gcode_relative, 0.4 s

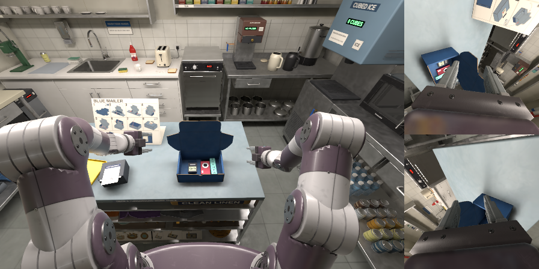R 526 -239 1045, 68 30 -67, -70 -1 -72, 55. L 519 244 1142, 68 -30 -67, 70 1 71, 58. Base. Head 0 43. Camera 14 0 1663, 73 0 -68, 0 -100 0

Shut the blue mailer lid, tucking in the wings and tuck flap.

T1 G91 G1 X3.5 Y-0.2 Z-1.5 A0.0 B0.3 C0.0 S55.4
T2 G91 G1 X3.7 Y0.0 Z-1.5 A0.0 B0.3 C0.0 S57.9
M100 (base) 2.4 0.0 0.0
